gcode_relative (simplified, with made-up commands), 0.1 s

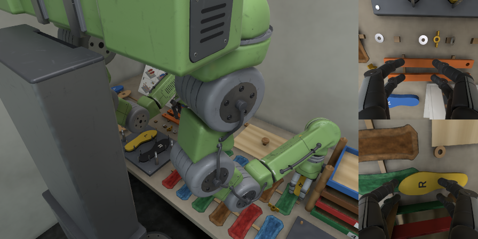R 468 -348 27, 11 -4 -99, 99 -6 12, 79, tips 18 -48 147, 18 48 147, -18 48 147, -18 -48 147. L 473 201 60, 0 0 -100, 1 100 0, 55, tips 19 35 146, 18 -35 146, -18 -36 146, -18 36 146. Base. Camera -219 -382 709, 60 54 -59, 66 -75 -1

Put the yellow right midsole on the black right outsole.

T1 G91 G1 X3.4 Y0.2 Z-0.3 A0.0 B-0.2 C0.0 S80.4
T2 G91 G1 X0.0 Y0.0 Z0.0 A0.0 B0.0 C0.0 S55.0
